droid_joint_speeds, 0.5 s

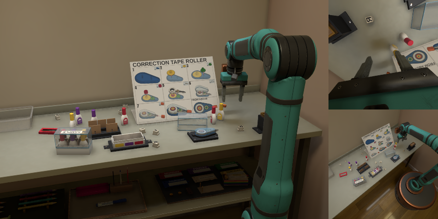R joints 32 -7 112 0 71 1, 511 -284 114, 6 -4 -100, 54 84 0, 65. Camera -515 823 661, 76 -54 -37, -58 -81 -1

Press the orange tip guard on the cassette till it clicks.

[0.13, 0.20, -0.15, -0.05, 0.00, 1.10, 0.40]
